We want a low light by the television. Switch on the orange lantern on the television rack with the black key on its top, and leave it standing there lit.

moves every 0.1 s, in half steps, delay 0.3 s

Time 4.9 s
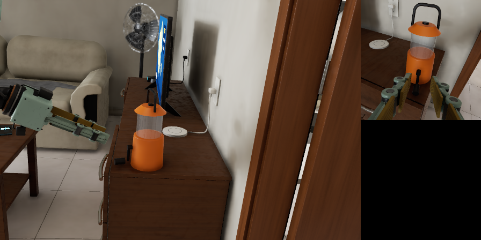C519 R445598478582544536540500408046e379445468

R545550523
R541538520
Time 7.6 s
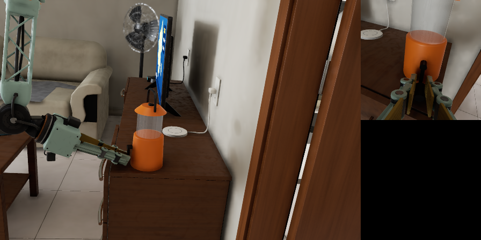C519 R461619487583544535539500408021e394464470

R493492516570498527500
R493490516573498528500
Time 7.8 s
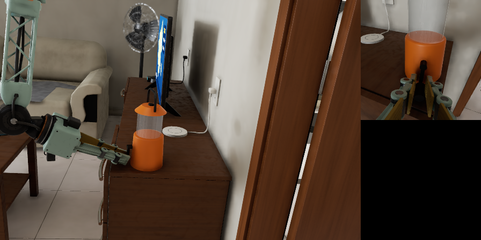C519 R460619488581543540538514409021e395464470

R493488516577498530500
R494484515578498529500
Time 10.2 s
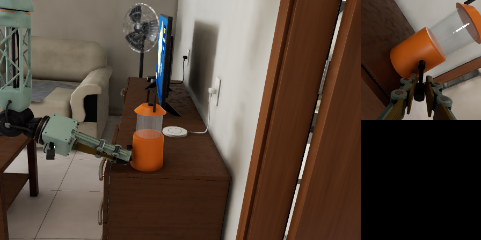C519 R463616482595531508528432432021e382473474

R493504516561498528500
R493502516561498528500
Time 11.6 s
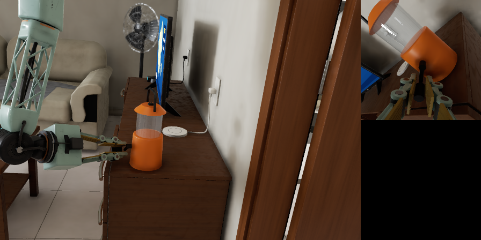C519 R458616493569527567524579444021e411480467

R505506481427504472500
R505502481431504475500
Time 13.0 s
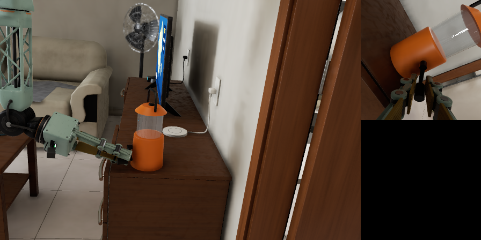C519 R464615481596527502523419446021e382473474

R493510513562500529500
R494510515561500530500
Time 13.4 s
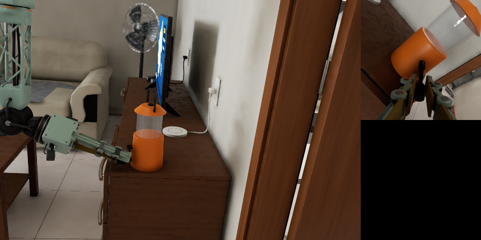C519 R463617483593534513531443424021e383471473

R494502517561498528500
R494498517563498527500
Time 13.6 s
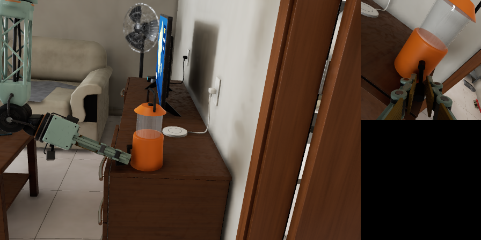C519 R462618484589540521536465414021e387467472

R494496517563498527500
R494494517566498527500
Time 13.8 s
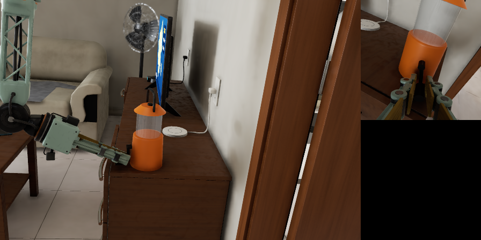C519 R461618486585543530538488408021e390465471

R494490517568498528500
R494488517573498528500
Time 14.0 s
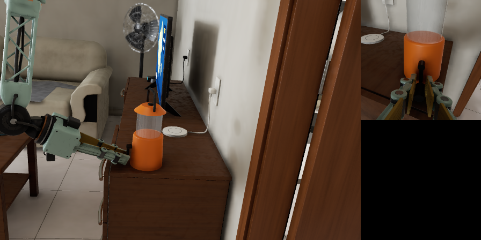C519 R460618488581543540538514409021e395465470

R494486517576498529500
R494482515577498528500
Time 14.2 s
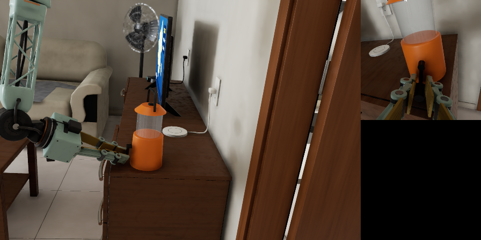C519 R459618490576541550535539415021e400467469

R500490504535498510500
R503506494473498485500
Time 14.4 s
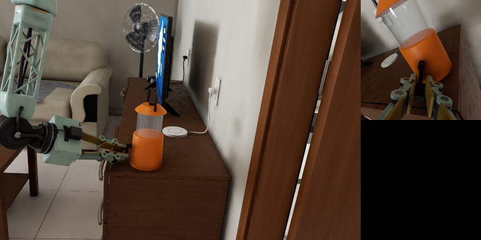C519 R459617492572535560529564429021e405471468

R508512486433500471500
R509512483423502470500
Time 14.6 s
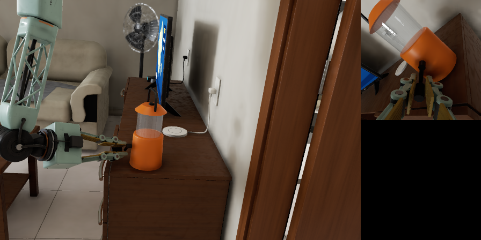C519 R458615493569527568521582447021e410478467

R508510482424504471500
R505506481429504471500
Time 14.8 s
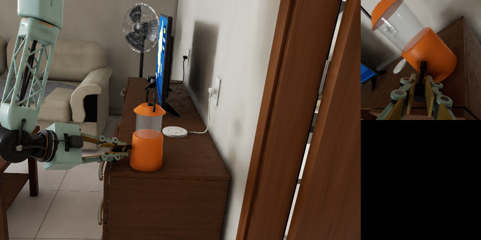C519 R458616492570530565529570435021e411478467

R505502481432504472500
R505500481433502474500
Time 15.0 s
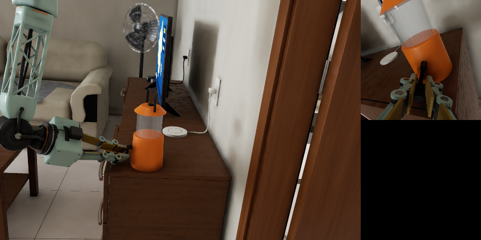C519 R460618490574538555536546419021e406472468

R504496482435502474500
R505494484437502473500
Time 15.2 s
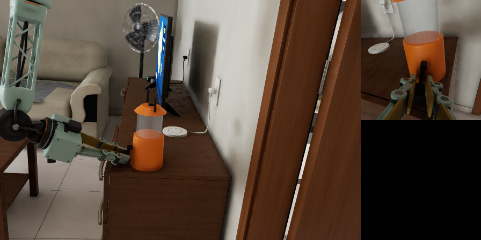C519 R460618488579542545540520410021e400467469

R505492484437502473500
R505490484437502473500
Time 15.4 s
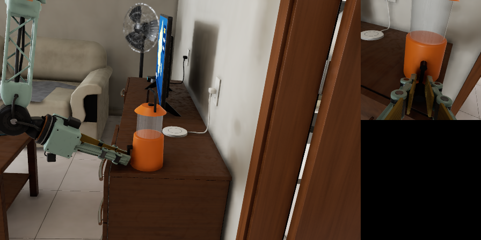C519 R461619486583544534540494409021e395465470

R503488485439502472500
R504486486436502472500
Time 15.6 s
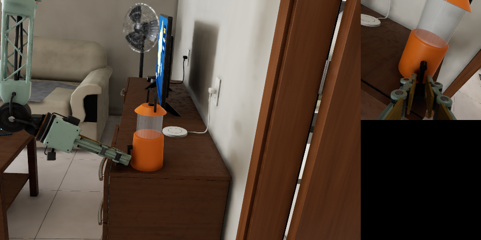C519 R462618485588542524538470413021e391465471

R502484487435500470500
R503484489442500475500
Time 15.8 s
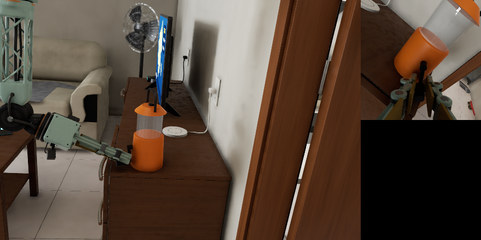C519 R463617483591538514534447422021e387466472

R501490493468498484500
R499496498490498494500
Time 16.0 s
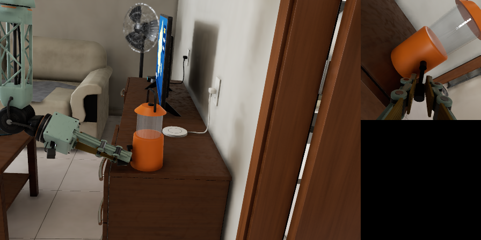C519 R463616482595531505527427437021e383471473

hold
hold
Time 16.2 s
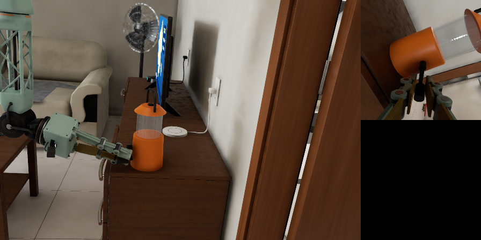C519 R464615480597523500521414453021e381476474

hold
R496506505526500510500
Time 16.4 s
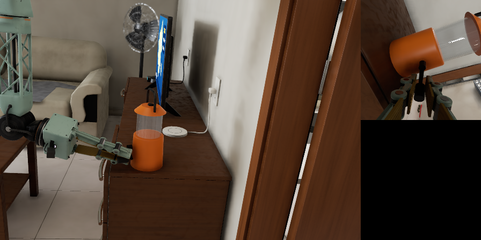C519 R464614480598522501520413454021e381478475

R494514510556500522500
R494514510566500527500
R495512512562502529500
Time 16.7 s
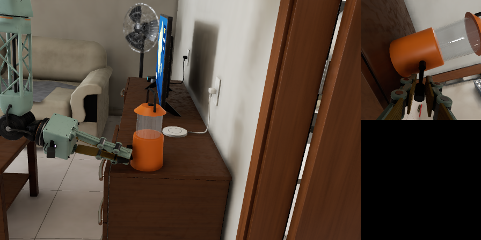C519 R464614480598522500520413454021e381478475

R494510515561502530500
R494506515561500528500
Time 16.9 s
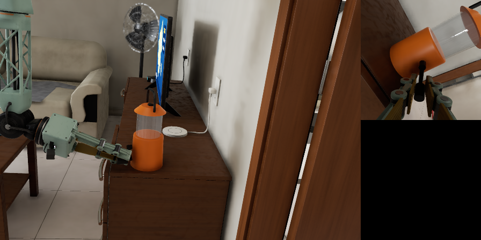C519 R463616481596528506526426438021e382474474

R493504516561500528500
R494502517560500526500
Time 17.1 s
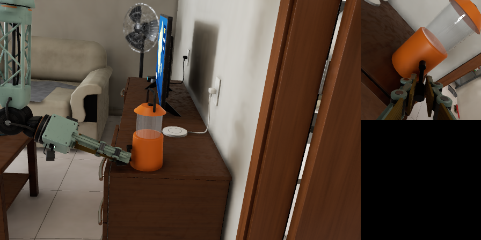C519 R462617483592536514532446423021e385469473

R494500517563500527500
R495496519565498526500
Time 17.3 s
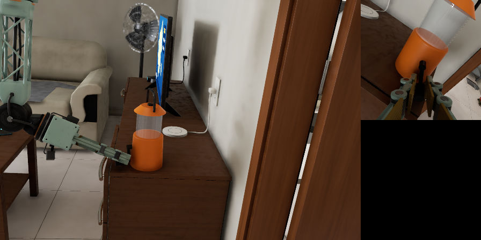C519 R462618484588541522537468413021e388465472

R495494519565498526500
R495490519567498526500
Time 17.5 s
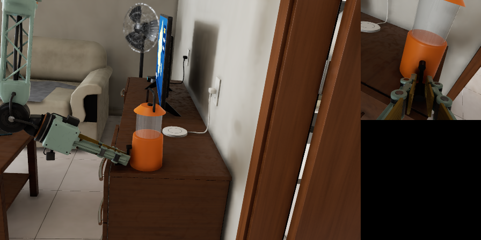C519 R461619486584544531538492408021e392464471

R495488516573498528500
R495486516576498529500
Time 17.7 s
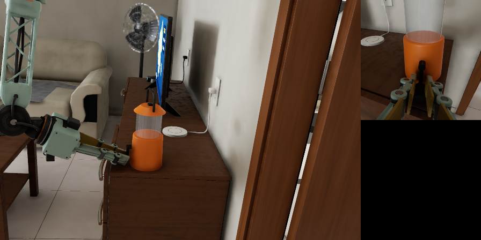C519 R460619488580543542538518409021e397465470

R495482516580498528500
R498488508547498515500
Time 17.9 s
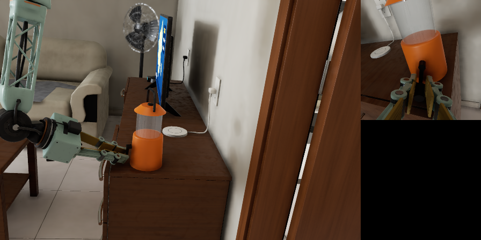C519 R459618490576540551534543416021e402468469

R504502495484498488500
R508510489439498472500
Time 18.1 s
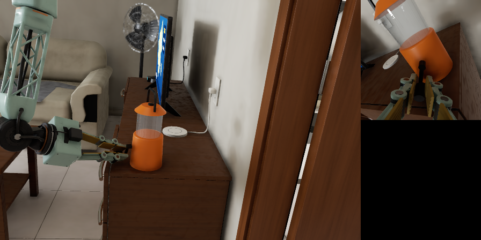C519 R458616492571534561527567431021e407474468

R507512484423502470500
R508510482424504471500
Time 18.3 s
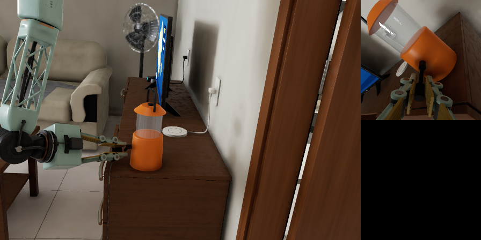C519 R458615493569526568521582447021e411480467

R508506482427504472500
R506504483430504473500
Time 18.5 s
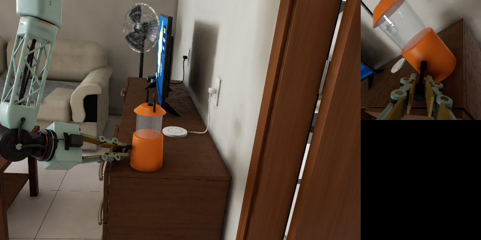C519 R459617492571531563531567432021e409476468

R504500482434502473500
R504498482435502474500
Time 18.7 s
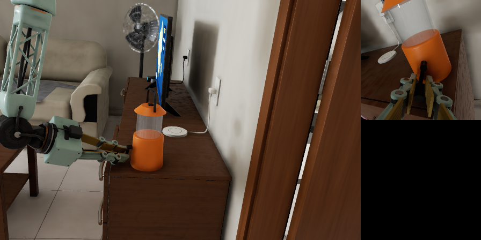C519 R460618490575539553537542417021e403470468

R505496481437502473500
R505492484437502473500
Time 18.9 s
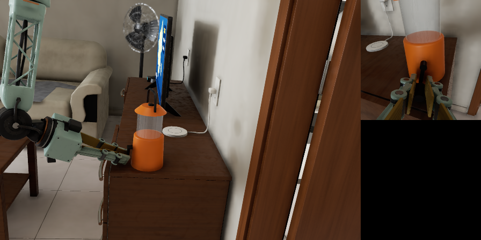C519 R461619488580543542539516410021e398466469

R505490484437502473500
R504488486437502473500
